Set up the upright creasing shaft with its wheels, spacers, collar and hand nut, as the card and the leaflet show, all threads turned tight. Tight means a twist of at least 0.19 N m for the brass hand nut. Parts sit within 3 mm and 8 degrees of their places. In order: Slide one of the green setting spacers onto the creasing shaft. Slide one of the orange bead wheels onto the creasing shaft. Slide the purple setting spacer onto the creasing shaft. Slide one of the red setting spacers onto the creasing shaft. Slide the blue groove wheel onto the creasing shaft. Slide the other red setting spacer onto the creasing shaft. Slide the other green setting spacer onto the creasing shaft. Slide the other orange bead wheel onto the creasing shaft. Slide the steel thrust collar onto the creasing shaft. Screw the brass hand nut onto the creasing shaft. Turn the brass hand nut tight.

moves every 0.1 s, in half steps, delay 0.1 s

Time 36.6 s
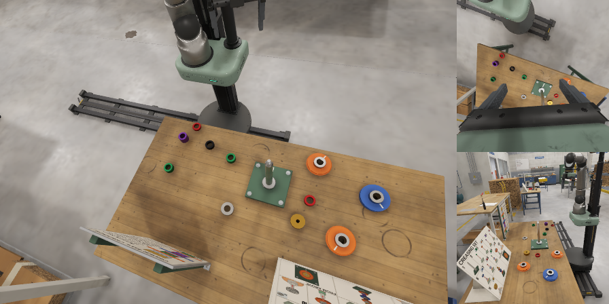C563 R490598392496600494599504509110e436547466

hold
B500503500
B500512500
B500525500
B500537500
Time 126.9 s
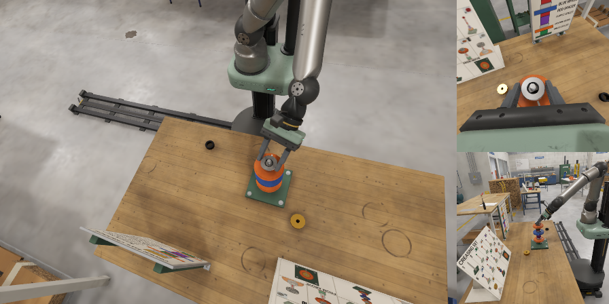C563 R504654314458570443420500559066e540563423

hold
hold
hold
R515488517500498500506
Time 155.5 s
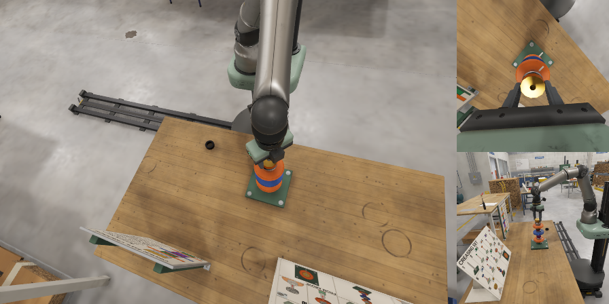C563 R505649315500600500596500528048e518565401

R500504500500532500511e516508497
R500504500500512500500
hold
hold
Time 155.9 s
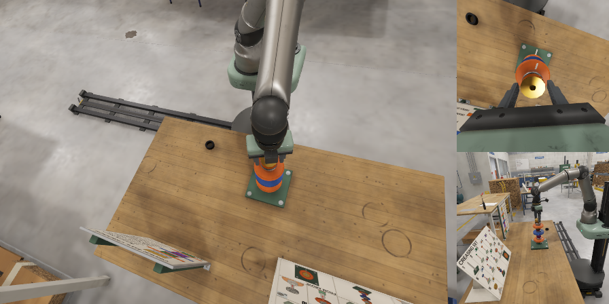C563 R505649315500600500600500505059e520566401

R500500500500492500500
R500500500500454500500
R500500500500414500500
R500500500500396500500
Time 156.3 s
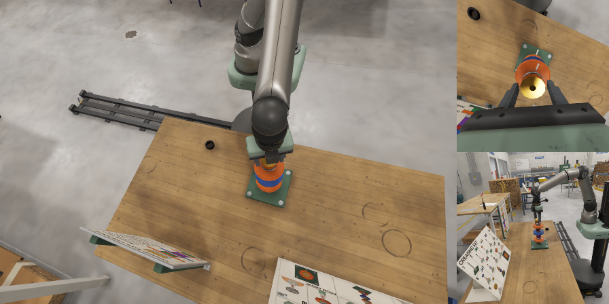C563 R505649315500600500595500530059e518565401

R500500500500394500500
R500498500500394500500
R500498500500394500500
R500500498500394500500
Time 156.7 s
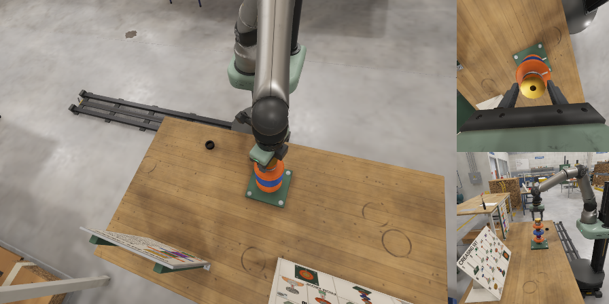C563 R505649315500600500543500590059e512563401

R500500500500394498500
R500500500500392498500
R500500500500392500500
R500500500500394500500
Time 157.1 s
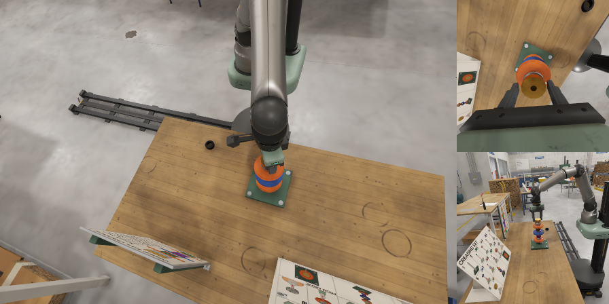C563 R505649315500600500462500593059e507562401

R500500500500394500500
R500500500500394500500
R500500500500392500500
R500500500500392500500
